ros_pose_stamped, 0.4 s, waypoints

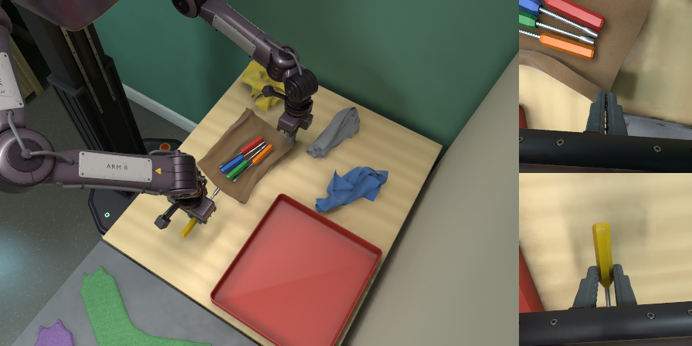R 432 -186 875, 0 5 -100, -100 1 0, 18. L 512 159 866, 0 -8 -100, 0 100 -8, 2. Base. Camera 799 -510 1957, -24 42 -88, 85 53 2
right_pose: {position: {x: 0.4319, y: -0.1856, z: 0.8750}, orientation: {x: -0.704, y: 0.709, z: 0.020, w: 0.017}}
right_gripper: {position: 0.0183}
left_pose: {position: {x: 0.5120, y: 0.1585, z: 0.8658}, orientation: {x: 0.000, y: 0.999, z: -0.041, w: 0.002}}
left_gripper: {position: 0.0017}
base: {forward: 0.0000, left: 0.0000, turn_left: 0.000}

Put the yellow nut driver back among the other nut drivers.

right_pose: {position: {x: 0.4319, y: -0.1841, z: 0.8751}, orientation: {x: -0.704, y: 0.709, z: 0.020, w: 0.017}}
right_gripper: {position: 0.0098}
left_pose: {position: {x: 0.5130, y: 0.1573, z: 0.8719}, orientation: {x: 0.001, y: 0.999, z: -0.041, w: 0.002}}
left_gripper: {position: 0.0000}
base: {forward: -0.0001, left: -0.0001, turn_left: 0.000}
